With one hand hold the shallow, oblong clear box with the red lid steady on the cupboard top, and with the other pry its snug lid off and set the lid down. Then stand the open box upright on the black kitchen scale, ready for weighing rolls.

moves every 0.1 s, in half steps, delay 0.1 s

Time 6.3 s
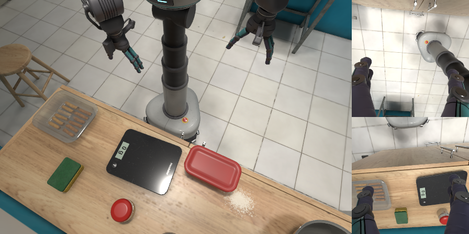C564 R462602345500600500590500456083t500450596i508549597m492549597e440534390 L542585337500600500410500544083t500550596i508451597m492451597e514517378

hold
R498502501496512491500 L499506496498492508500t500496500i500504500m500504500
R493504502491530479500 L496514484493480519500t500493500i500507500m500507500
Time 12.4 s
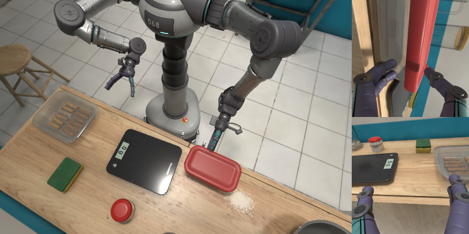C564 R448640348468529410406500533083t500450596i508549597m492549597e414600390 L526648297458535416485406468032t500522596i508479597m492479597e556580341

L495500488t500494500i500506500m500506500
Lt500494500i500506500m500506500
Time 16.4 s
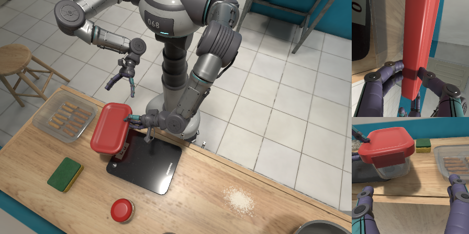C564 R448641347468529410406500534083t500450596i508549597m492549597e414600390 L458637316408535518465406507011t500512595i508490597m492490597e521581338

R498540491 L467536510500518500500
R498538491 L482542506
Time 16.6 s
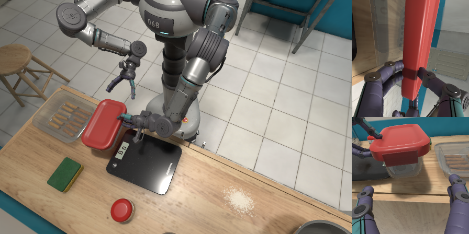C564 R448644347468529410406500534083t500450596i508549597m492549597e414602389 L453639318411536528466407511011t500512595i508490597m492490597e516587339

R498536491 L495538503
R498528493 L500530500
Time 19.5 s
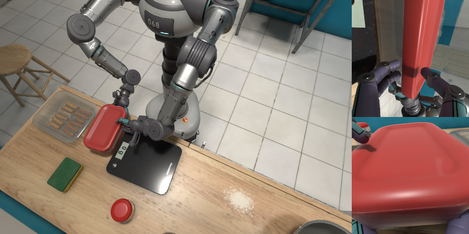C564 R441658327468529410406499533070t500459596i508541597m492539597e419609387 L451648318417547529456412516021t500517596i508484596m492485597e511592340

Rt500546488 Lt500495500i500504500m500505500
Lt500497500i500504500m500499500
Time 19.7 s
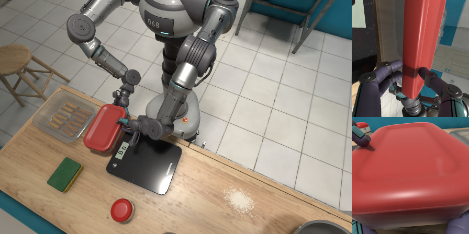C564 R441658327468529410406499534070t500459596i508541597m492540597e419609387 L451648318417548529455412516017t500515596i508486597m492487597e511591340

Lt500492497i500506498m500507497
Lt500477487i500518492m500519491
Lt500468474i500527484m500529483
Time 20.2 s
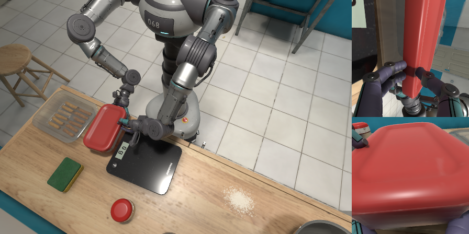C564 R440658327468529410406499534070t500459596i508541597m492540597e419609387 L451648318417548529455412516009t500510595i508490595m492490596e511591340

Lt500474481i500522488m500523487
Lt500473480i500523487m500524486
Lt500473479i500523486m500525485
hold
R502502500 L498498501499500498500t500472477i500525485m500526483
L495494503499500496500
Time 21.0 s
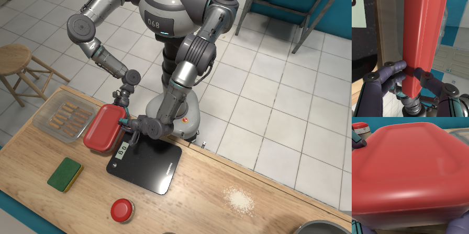C564 R441658327467529410406499534070t500460596i508541597m492540597e419609387 L451648318418550529453413517007t500508594i508490596m492490596e510590340

R502508500 L495488503499502498500i500529479m500531477
L493486502499500498500
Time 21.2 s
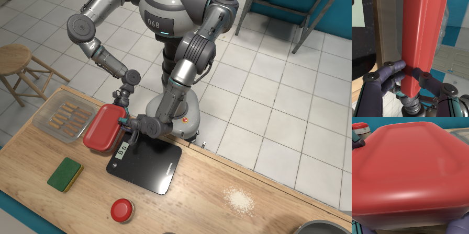C564 R440658327468528410406500534070t500460596i508541597m492540597e419609387 L451647318419552529451414518006t500507593i508489597m492489597e510589341

R502508500 L495486503499500496500t500474476i500529480m500530479
R500510500502498499500 L495486503
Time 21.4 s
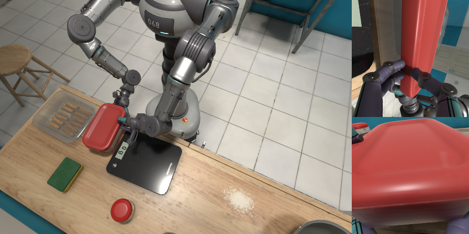C564 R441658327467528410406500534070t500460596i508542597m492540597e419609387 L450646318420553528450415518006t500506593i508488597m492488597e509588341

R500508500t500544489i500457493 L494484500
R502506500 L494482500500500500500
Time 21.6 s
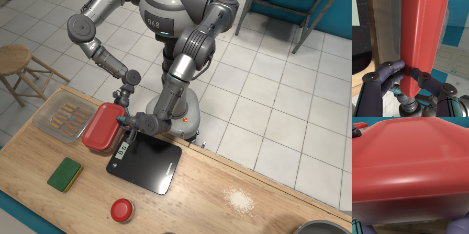C564 R441658327468528410406500533070t500460596i508542597m492540597e419609387 L450645318421554528449416519006t500505592i508488597m492488597e509586341

R500502500 L497482495
R500498500 L500480494
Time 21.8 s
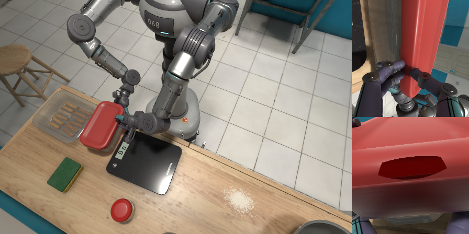C564 R441658327468529410406500533070t500460596i508541597m492540597e419609387 L450643318421554528449416519006t500506592i508488597m492488597e509585342

L499486496
hold
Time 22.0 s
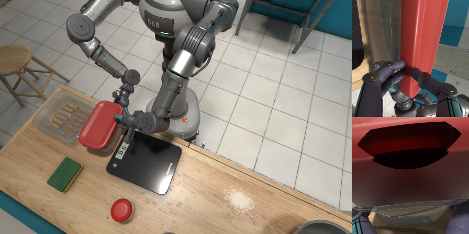C564 R440658327468529410406499533070t500460596i508541597m492540597e419608387 L449641318421555528449416519006t500506592i508488597m492488597e509584342

hold
hold
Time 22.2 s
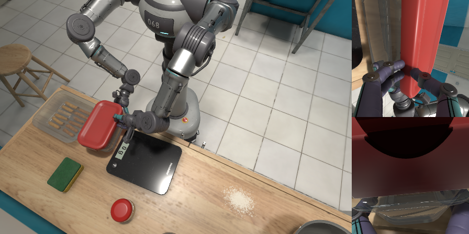C564 R441658327468529410406500533070t500460596i508541597m492540597e419608387 L449640317421555528449416519006t500506592i508488597m492488597e509584342

L514498493500496500500e502494500
L528498486500490498500
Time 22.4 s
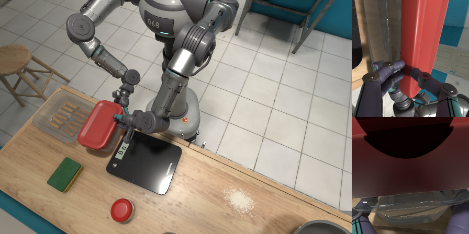C564 R441658327468529410406500533070t500460596i508541597m492540597e419608387 L450640317421554528449416518006t500506592i508488597m492488597e509584342

L542496480500486498500
L554496474501484496500
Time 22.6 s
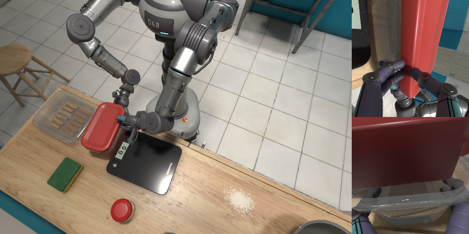C564 R441658327468529410406500533070t500460596i508541597m492540597e418608387 L452640316420555525448416517006t500506592i508488597m492488597e510583342

L568494467501480496500
L578494462501476494500
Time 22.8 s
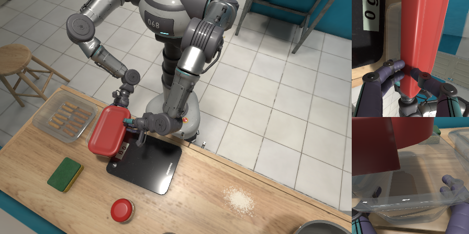C564 R440658327468529410406500533070t500460596i508541597m492540597e418608387 L459640312420556520445417512006t500506592i508488597m492488597e513580341

L587494458500472494500
L592496455500470494500
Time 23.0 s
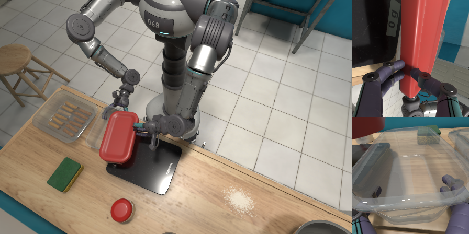C564 R441658327468529410406500533070t500460596i508541597m492540597e418608387 L466639309419557514443418508006t500506592i508488597m492488597e518578341

L594502453501470494500
L595506451501470494500e540494496
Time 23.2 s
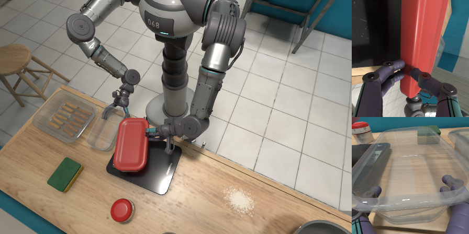C564 R440658327468529410406500533070t500460596i508541597m492540597e418608387 L476639304419559505441419502006t500506592i508488597m492488597e524575340

L595508451500470494500
L594508453500470494500
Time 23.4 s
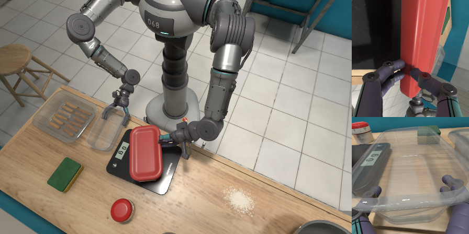C564 R441658327468529410406500533070t500460596i508541597m492540597e418608387 L488640298421561494439421493006t500506592i508488597m492488597e529575339

L594510453500468494500
L594510453501468494500
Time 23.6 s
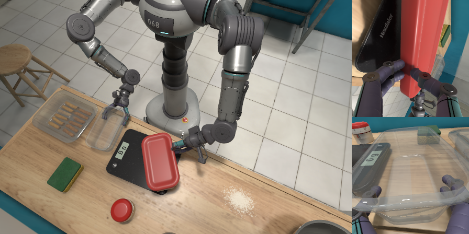C564 R441658327468529410406500533070t500460596i508541597m492540597e419608387 L499641292424563485439422486006t500506592i508488597m492488597e534575339

L592510453501470494500
L590510454500472494500
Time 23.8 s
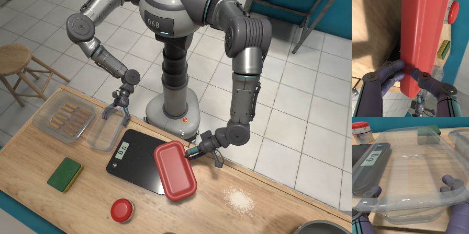C564 R441658327468529410406500533070t500460596i508541597m492540597e419608387 L509642287427565477439424478006t500506592i508488597m492488597e538576338

L580516460500472494500
L568524466501474494500
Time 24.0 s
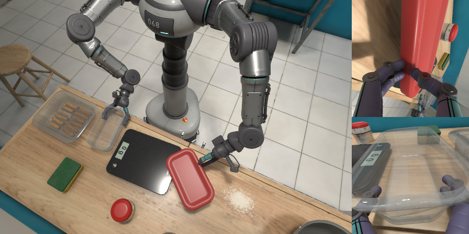C564 R441658327468529410406500533070t500460596i508541597m492540597e419608387 L518643282432566470440425472006t500506592i508488597m492488597e542578338

L548536475501484496500
L528546486500494498500
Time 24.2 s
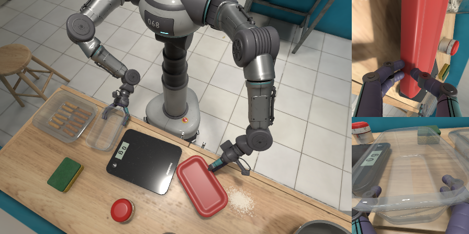C564 R441658327468529410406500533070t500460596i508541597m492540597e419608387 L524645280435567465441426467006t500506592i508488597m492488597e544581337

L512548495
L502542499498498500500
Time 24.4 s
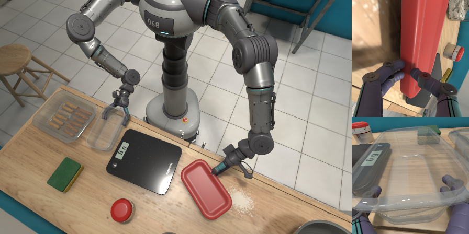C564 R441658327468529410406500533070t500460596i508541597m492540597e419608387 L527650278436568464441427466006t500506592i508488597m492488597e545586336

L500530500
L500520502500500500500
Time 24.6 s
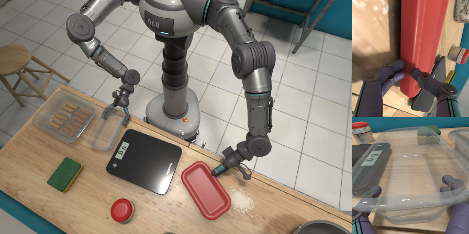C564 R441658327468529410406500533070t500460596i508541597m492540597e419608387 L527656278437568463441427466006t500505592i508488597m492488597e546590335

L500510502
hold
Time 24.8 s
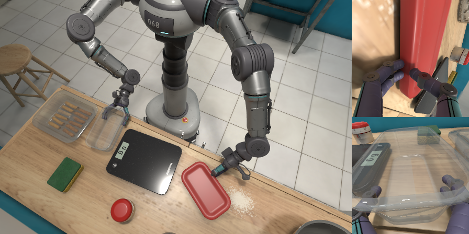C564 R441658327468529410406500533070t500460596i508541597m492540597e419608387 L527658278437568463441427465006t500505591i508487597m492488598e546592335

hold
Lt500476479
R502498500 L502500500t500482487i500524486m500525485
R502488500 L505498503t500498499i500509495m500510495
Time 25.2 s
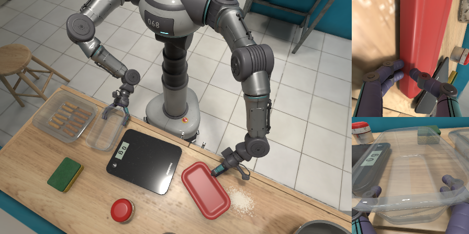C564 R441658327468529410406500533070t500460596i508541597m492540597e419608387 L527658278437568463442427465006t500505591i508487597m492488598e546593335

R500474500 L507496506t500508504i500501499m500500499
R500458500 L511494507t500514504i500495499m500495499
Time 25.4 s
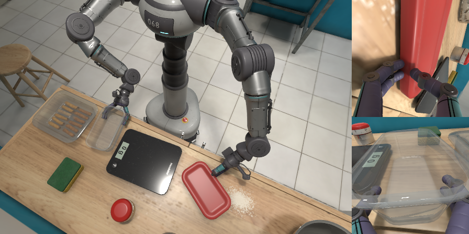C564 R441657327468529410406500533070t500460596i508541597m492540597e418608387 L528658278437568463442427465007t500506592i508488597m492488597e546592335

R507448496 L513492507t500517504i500490500m500490500e500490502
R527454482500498500500 L518488511t500510501i500492500m500492500
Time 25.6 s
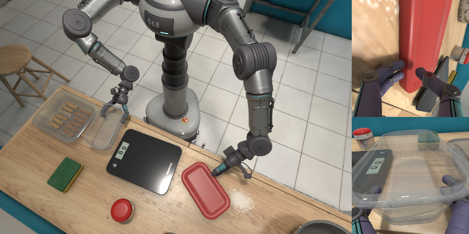C564 R441652327468529410406500533070t500460596i508541597m492540597e417605387 L529657279437568463441427465017t500514595i508486596m492486597e547591335

R548466465500494500500 L523482514t500504500i500496500
R568482449500492500500 L529470517
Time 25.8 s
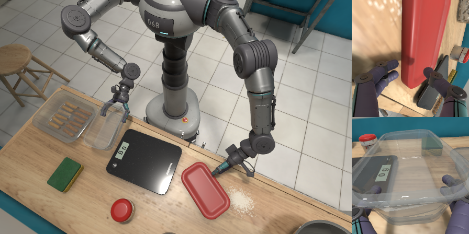C564 R444647324469530410405500532070t500460596i508541597m492540597e418602386 L531656280437568463441427465029t500521596i508481597m492481597e547590336

R579494441500492500500 L529458517t500499500
R583500438500492500500 L525452515
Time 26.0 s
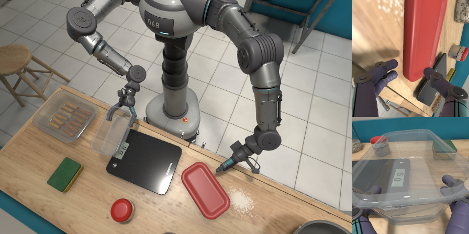C564 R450646320471530409405500530070t500460596i508541597m492540597e423601383 L534653281437568463441427465030t500521596i508480596m492480597e549587337

R581500440498490500500 L521454514
R576498445498490500500 L518460511
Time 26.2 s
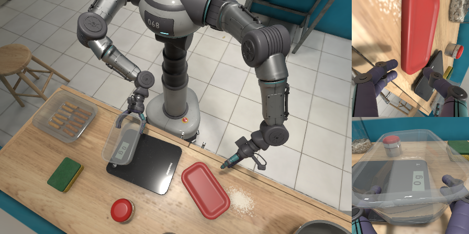C564 R461646312475530408404500526070t500460596i508541597m492540597e431603379 L537647283437568463441427465029t500521596i508480596m492480597e551582338

R568500451500492500500 L513468507
R558508457500494500500 L505482503
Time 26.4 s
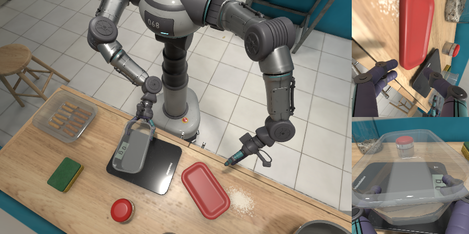C564 R469646306478529407403500523070t500460596i508541597m492540597e439605377 L539643284437568463441427465029t500520596i508480596m492480597e552578340

R546514466500494500500 L501494502
R528524480
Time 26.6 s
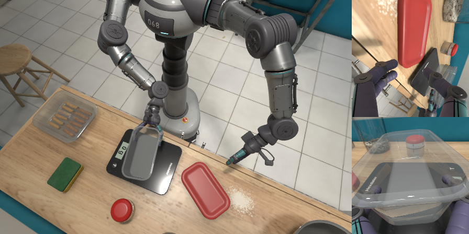C564 R475647302480530407402500521070t500460596i508541597m492540597e447608376 L539642285437568463441427465029t500520596i508480596m492480597e552577341

R513530491
R503526497
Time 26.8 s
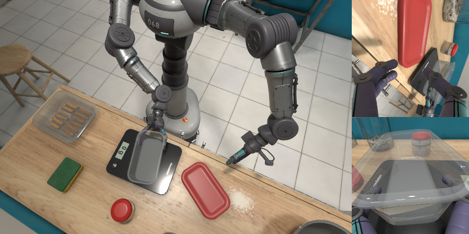C564 R478650300481530406402500520070t500460596i508541597m492540597e452611376 L539642285437568463441427465029t500520596i508480596m492480597e552577341

R500518500e507524504
hold
